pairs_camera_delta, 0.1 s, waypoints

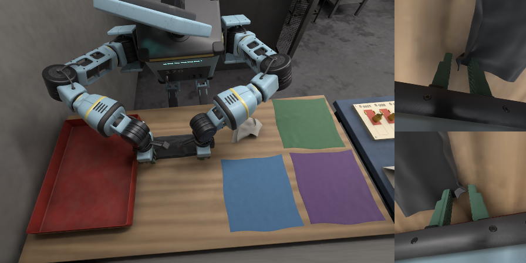R -187 111 790, 7 51 86, 7 86 -51, 27. L 19 95 788, 0 52 85, -9 -85 52, 26. Base. Camera 1597, -4 -51 -86

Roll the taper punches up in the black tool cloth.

R: position x=-1 y=+0 z=+0 grip=-4 | L: position x=+0 y=+0 z=-1 | base forward=+0 left=+0 turn_left=+0.0
